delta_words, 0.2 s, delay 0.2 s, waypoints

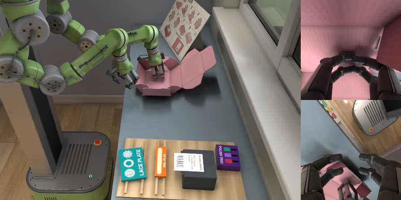R -120 794 1086, 8 99 14, -80 -2 60, 35, tips 19 -26 131, 18 26 131, -18 26 131, -18 -26 131. L 46 875 1259, 23 97 -1, 6 0 100, 0, tips 18 9 121, 18 3 134, -18 -2 135, -18 8 138. Base. Camera 1623, 0 64 77, 100 0 0

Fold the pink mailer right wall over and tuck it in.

R right 23 down 6 away 70 tipnear 7 ccw 27 tipright 5t500500500i500501500m500500500r500500500 L left 4 down 14 away 2 tipleft 1 open 1t499500502i500495507m500509495r500484491 B500500500
